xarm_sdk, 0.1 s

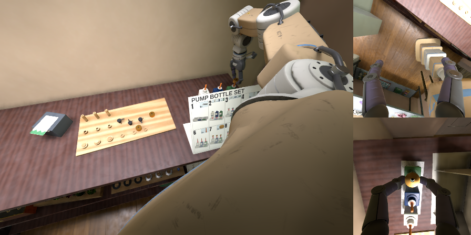R 233 -751 980, -16 -20 -97, -78 62 0, 25, tips 0 -21 146, 0 21 146. L 355 311 1280, 0 0 -100, 0 -100 0, 126, tips 0 75 146, 0 -74 147. Base. Head -48 53. Camera 65 -57 1469, 40 -44 -80, -74 -67 0
right.set_servo_cartesian([233.1, -750.6, 979.9, -180.0, -14.8, -128.5])
right.set_gripper_position(171)
right.move_thumb(0.0, -20.6, 145.7)
right.move_index(0.0, 21.3, 146.2)
left.set_servo_cartesian([355.2, 310.7, 1280.1, -180.0, 0.1, 0.1])
left.set_gripper_position(850)
left.move_thumb(0.0, 74.5, 146.0)
left.move_index(0.0, -74.0, 146.6)
base.move(0.0, 0.0, 0.0)
head.move(-48.1, 53.3)

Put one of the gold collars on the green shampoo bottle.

right.set_servo_cartesian([233.3, -750.8, 973.8, -179.9, -14.8, -128.4])
right.set_gripper_position(71)
right.move_thumb(0.0, 0.1, 136.6)
right.move_index(0.0, -11.4, 130.6)
left.set_servo_cartesian([355.0, 310.7, 1280.1, -180.1, 0.2, 0.1])
base.move(-0.1, -0.1, 0.0)
